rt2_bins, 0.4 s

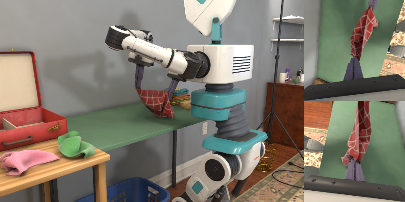R 408 -49 118, 13 43 -89, 99 -14 8, 2. L 430 178 214, 22 -1 -98, -93 -30 -21, 2. Base. Camera -621 1139 421, 69 -70 -20, -71 -70 0

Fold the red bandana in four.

0 139 124 110 126 131 132 255 136 128 100 132 134 111 255 128 128 128
